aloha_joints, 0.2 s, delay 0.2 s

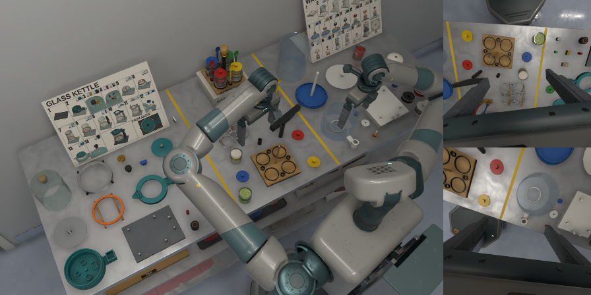R joints 58 77 -30 135 -73 115 -122, 368 -416 1000, 0 0 -100, 0 -100 0, 128. L joints 101 8 -75 96 -77 105 -89, 519 -59 1067, 0 0 -100, 0 100 0, 128. Torso joints 630. Base. Camera -15 548 2291, 39 -33 -86, -65 -76 0
[1.757, 0.138, -1.305, 1.674, -1.352, 1.837, -1.551, 1.00, 1.017, 1.344, -0.519, 2.363, -1.279, 2.009, -2.121, 1.00, 0.630, 0.000, 0.000, 0.000]

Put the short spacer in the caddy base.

[1.756, 0.142, -1.304, 1.677, -1.351, 1.836, -1.551, 1.00, 1.022, 1.338, -0.520, 2.365, -1.277, 2.013, -2.113, 1.00, 0.630, 0.002, -0.095, 0.026]
